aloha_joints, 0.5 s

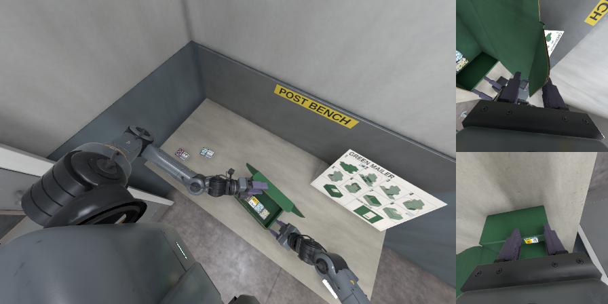R joints 56 45 -109 94 -27 -2 35, 353 -138 89, -3 51 -86, -100 -5 0, 47. L joints 15 47 -80 116 31 -14 -46, 395 39 256, 74 -61 -28, 37 2 93, 45. Torso joints 634. Base. Camera 199 45 943, 26 30 -92, 76 -65 0
[0.255, 0.823, -1.392, 2.022, 0.538, -0.252, -0.801, 0.47, 0.980, 0.791, -1.910, 1.645, -0.479, -0.028, 0.613, 0.50, 0.634, 0.000, 0.000, 0.000]

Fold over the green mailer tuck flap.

[0.185, 0.721, -1.423, 1.796, 0.689, 0.025, -0.939, 0.47, 0.975, 0.780, -1.914, 1.635, -0.483, -0.037, 0.617, 0.50, 0.633, 0.000, 0.000, 0.000]
